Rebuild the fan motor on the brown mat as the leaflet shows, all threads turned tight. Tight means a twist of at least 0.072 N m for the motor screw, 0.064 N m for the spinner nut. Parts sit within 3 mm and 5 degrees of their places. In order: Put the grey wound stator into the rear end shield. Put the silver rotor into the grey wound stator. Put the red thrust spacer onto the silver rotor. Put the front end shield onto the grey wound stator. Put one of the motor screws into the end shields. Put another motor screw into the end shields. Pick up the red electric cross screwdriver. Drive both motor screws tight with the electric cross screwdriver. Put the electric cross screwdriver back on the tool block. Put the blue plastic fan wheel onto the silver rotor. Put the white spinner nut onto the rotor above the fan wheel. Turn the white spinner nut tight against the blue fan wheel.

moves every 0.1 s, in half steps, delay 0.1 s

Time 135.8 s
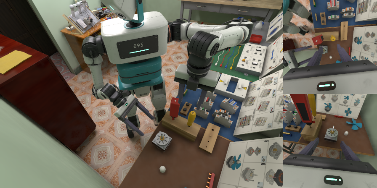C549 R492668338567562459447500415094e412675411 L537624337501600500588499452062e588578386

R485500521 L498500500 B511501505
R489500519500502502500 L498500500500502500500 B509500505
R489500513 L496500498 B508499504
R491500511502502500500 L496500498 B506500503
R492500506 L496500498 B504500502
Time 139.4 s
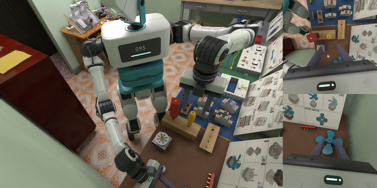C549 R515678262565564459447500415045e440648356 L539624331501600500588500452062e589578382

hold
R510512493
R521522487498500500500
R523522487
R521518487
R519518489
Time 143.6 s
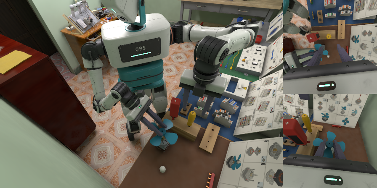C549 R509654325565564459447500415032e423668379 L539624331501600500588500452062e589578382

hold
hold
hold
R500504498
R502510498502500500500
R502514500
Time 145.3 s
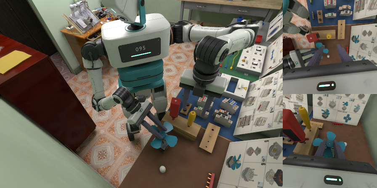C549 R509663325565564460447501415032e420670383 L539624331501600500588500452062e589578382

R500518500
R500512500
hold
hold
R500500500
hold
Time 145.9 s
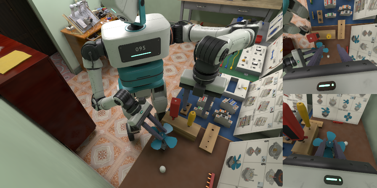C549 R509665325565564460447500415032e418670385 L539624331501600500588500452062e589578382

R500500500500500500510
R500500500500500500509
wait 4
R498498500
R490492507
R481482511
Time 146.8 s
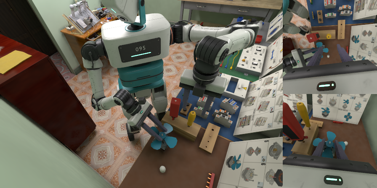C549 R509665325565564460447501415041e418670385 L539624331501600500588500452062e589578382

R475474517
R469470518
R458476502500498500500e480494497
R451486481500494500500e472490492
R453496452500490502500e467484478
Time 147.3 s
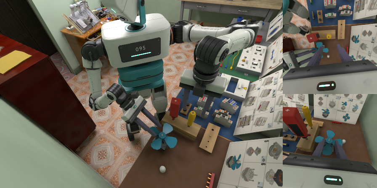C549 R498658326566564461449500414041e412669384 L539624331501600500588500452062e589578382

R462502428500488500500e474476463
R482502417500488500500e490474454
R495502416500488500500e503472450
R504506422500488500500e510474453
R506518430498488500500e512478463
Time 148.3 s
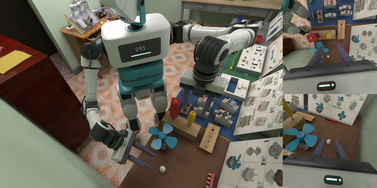C549 R496673296573564477470501405041e412661371 L539624331501600500588500452062e589578382

R518536499
R514516497500498500500
R506508498
hold
R502502500
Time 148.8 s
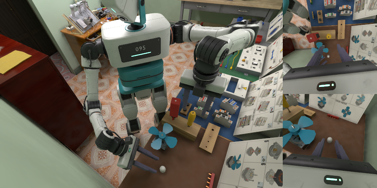C549 R499680296574564479473500404044e413662371 L539624331501600500588500452062e589578382

hold
hold
hold
R512510497
R524520493
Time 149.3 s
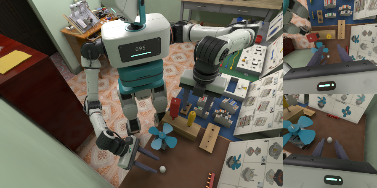C549 R500681295574564479473500404044e414662371 L539624331501600500588500452062e589578382

R526522493
R522518493
R522518495
R520518495
R514512495
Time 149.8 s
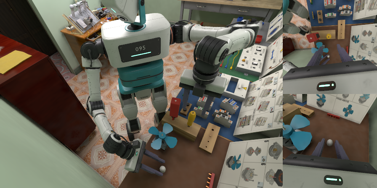C549 R507687294574564480473500404044e419662370 L539624331501600500588500452062e589578382

R508506498
hold
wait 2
R500500498500500500460
R500500498500500500460
R500500500498500500460
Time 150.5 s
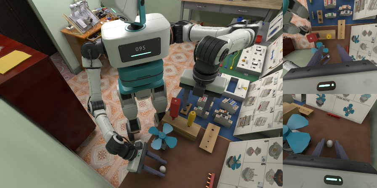C549 R507688293574564479473500404044e420662370 L539624331501600500588500452062e589578382

hold
R500500500500500500500
R500500500502500500474
hold
hold
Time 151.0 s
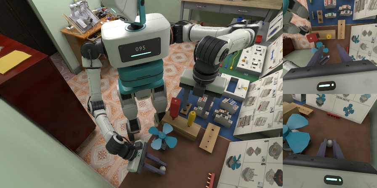C549 R507688293574564479473500404025e420662370 L539624331501600500588500452062e589578382

R500494500
R500484500
R500466500
R500444500e503490486
R500424500e507484478
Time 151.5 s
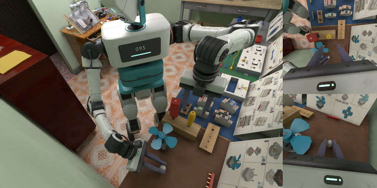C549 R507680293574564479473500404025e420661368 L539624331501600500588500452062e589578382

R500412500e506478470
R500410504e504474470
R501414510e504476472
R504430528
R505454552
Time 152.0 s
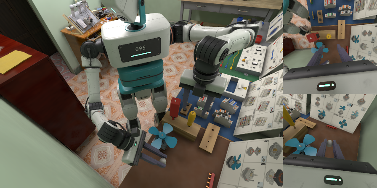C549 R507658296574564479472500404025e421655361 L539624331501600500588500452062e589578382

R506476572
R507490586
R507498586e494528538
R504502578e498526536
R503506564
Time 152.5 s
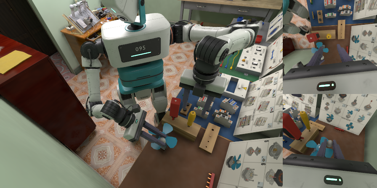C549 R509654317574564479472500404025e418662369 L539624331501600500588500452062e589578382

R503514548
R504516530
R503510516
R500504508
hold
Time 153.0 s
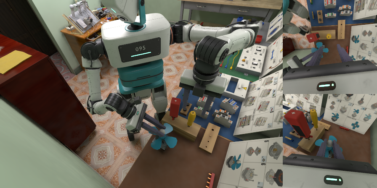C549 R509657325574564479473500404025e417664374 L539624331501600500588500452062e589578382

R500502500
hold
hold
hold
R500504500
R500510500
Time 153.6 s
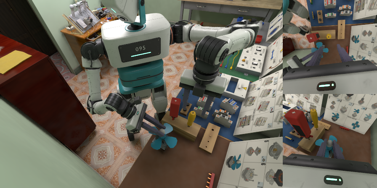C549 R509658325574564479473500404025e417665374 L539624331501600500588500452062e589578382

R500516500
R500516500
R500516500
R500516500
R500518500
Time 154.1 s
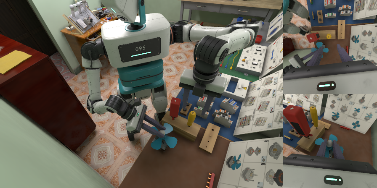C549 R509660325575563478473500404025e415666377 L539624332501600500588499452062e589578382

hold
R500518500502500504500
hold
hold
hold
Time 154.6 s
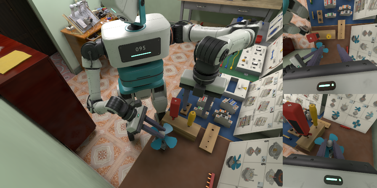C549 R509662325574564479473500404025e415666377 L539624331501600500588500452062e589578382

hold
R500502500500500500510
R500502500500500500509
hold
hold
hold
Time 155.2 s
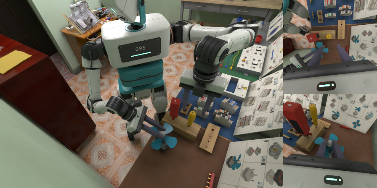C549 R509662325574564479473499404034e415666377 L539624331501600500588500452062e589578382

hold
R496494502
R486486505
R476480505 L490510499500498500497
R472476507e490496497 L470524496500496500500
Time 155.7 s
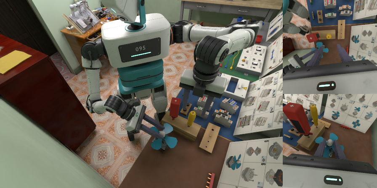C549 R506659326574564478473499404034e413666377 L537626331501600500588500453062e589578382

R462478504502496500494e484496497 L445542491500494500500
R450486499502490498500 L429556486500492500494
R437498489500480494482 L421562486500492500489
R431512482500472492500 L419562486498492502500
R431518478500470492491e456488504 L423562488498492502494
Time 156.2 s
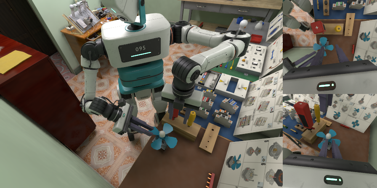C549 R490658324579561491489501401006e403663377 L517641328500600500591500459042e578584373

R439520479500470492500e472488500 L431560488500492502500
R463518486500474492495 L449554491500492500500
R494516494500482494500 L470544494498494500500
R510514499498492498500 L488532499
R510510501498496500500 L496518500
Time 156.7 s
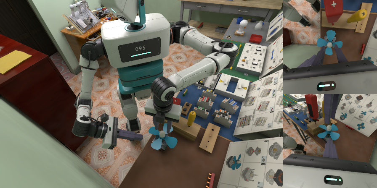C549 R485662321583556505506500400000e400661376 L508653326501600500593499464042e569590368

R504504500500498500500 L498508500500500502497
hold
hold
hold
hold
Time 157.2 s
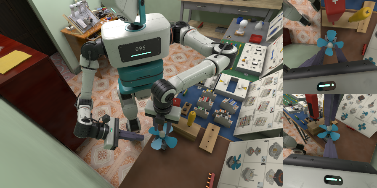C549 R485662321583556506507500400000e400661376 L508654326500600500593500464039e569590368

hold
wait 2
R516510505 L502520500
R530520506 L502540500
R534524506 L502544500
R530522504 L502538498
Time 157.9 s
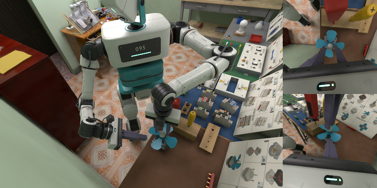C549 R491666322583556506507500400000e403663377 L508661326500600500593500464039e570594368

R526518503 L500524500
R524518501 L500512500
R518512499
R510506497
R504502494
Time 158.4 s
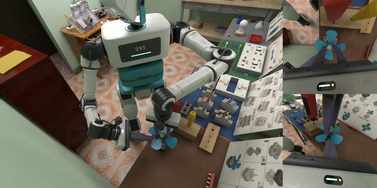C549 R496670322583556506507500400000e406664377 L508664326500600500593500464039e570595368

hold
hold
hold
L500500500500454498494
L500500500500408498500
L500500500498392500500
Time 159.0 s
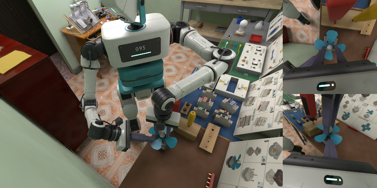C549 R496670322583556506507500400000e406664377 L508664326501600500599499487038e570595368

L502500500498392500500
L502500500500392500500
L500500500500392502500e500492500
L498500500500392502500
L500500500500392500500
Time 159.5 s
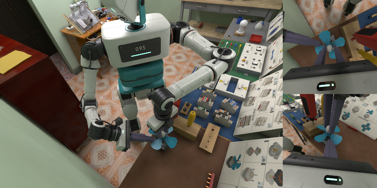C549 R496670322583556506507500400000e406664377 L508664326500600500563500578033e570594368

L500500500500392500500
L500500500500392500500
L500500500500392500500
L500500500500392500500
L500500500498392500500
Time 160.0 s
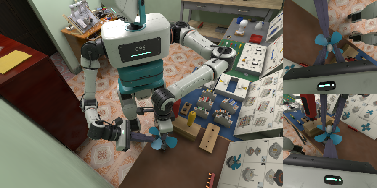C549 R496670322583556506507500400000e406664377 L508664326500600500466500594033e570593368

L500500500498392500500
L500500500500394500500
L500500500500392500500e498492500
L500500500500392500500
L500498500500392500500
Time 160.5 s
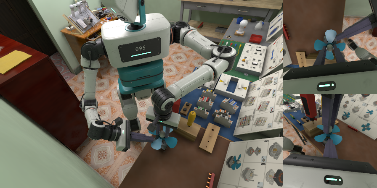C549 R496670322583556506507500400000e406664377 L508664326500600500402500520033e570592368

L500500500500392500500
L500500500498392500500
L500500500500392500500
L500500500500392500500
L500500500500392500500e498490500
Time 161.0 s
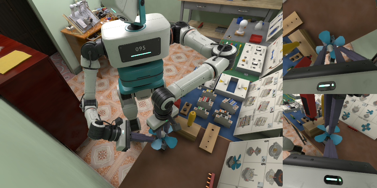C549 R496670322583556506507500400000e406664377 L508664326500600500432500427033e570591368

L500500500500392500489
L500500500500392500500
L500500500500400500500
L500500500500438500500
hold
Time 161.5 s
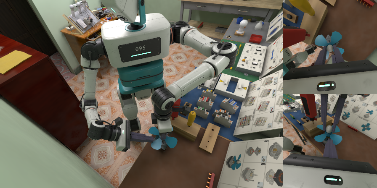C549 R496670322583556506507500400000e406664377 L508664326500600500521500402026e569589368

hold
L500500500500500500494
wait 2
L500500500500546500500
L500500500500592500500
L500500500500606500500
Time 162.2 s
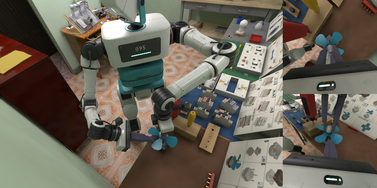C549 R496670322583556506507500400000e406664377 L508664326500600500501500400026e569590368

L500500500500608500500
L500500500500608500500
L500500500500608500500
L500500502500608500500
L500500502500608500500
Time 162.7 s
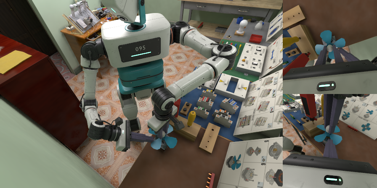C549 R496670322583556506507500400000e406664377 L508664326500600499410500456026e570592368

L500500502502608500500
L500500500502608498500
L500500500500608498500
L502500502500608500500
L502500500500608500500
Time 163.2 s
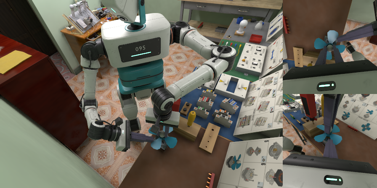C549 R496670322583556506507500400000e406664377 L508664326500600499416500554026e570593368

L502500500502610500500e496498498
L502500500502610498500
L502500502500608500500
L502500502500608500500
L502500500500608500500
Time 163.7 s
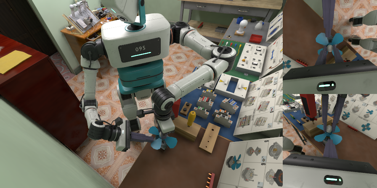C549 R496670322583556506507500400000e406664377 L508664326500600499492501600026e570594368

L500502500502608498500
L500500500502608498500
L502500500500608500500
L502500500500608500500
L502500500500608498500
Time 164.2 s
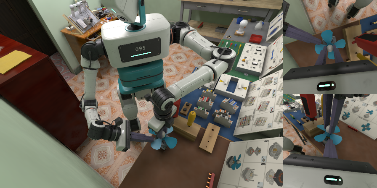C549 R496670322583556506507500400000e406664377 L508664326500600500581501558026e570595368

L500500500500608498500
L502500500500608498500
L502500500500608498510
L500502500500608498507
L500502500500602498500
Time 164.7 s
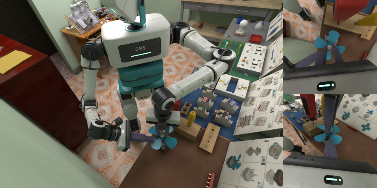C549 R496670322583556506507500400000e406664377 L508664326500600500592500461026e570596368

L500500500500564498500
hold
L500500500500502500500
hold
hold
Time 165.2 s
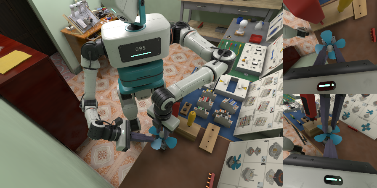C549 R496670322583556506507500400000e406664377 L508664326500600500571500429033e570596368

hold
L500500500500456500500
L500500500500410500500
L500500500500394500500e496490498
L500500500500392500500
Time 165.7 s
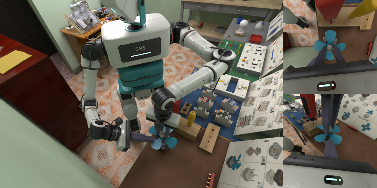C549 R496670322583556506507500400000e406664377 L508664326500600500597500475033e570595368

L500500500500392500500
L500500500500394500500
L500500500500394500500
L500500500500392500500
L500500500500392500500
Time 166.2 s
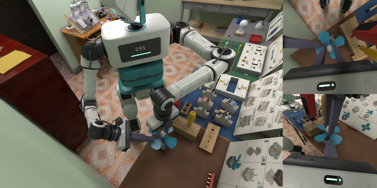C549 R496670322583556506507500400000e406664377 L508664326501600500565499576033e570594368

L500500500498392500500
L500500500498392500500
L500500500500394502500
L500500500500394502500
L500500500500392500500
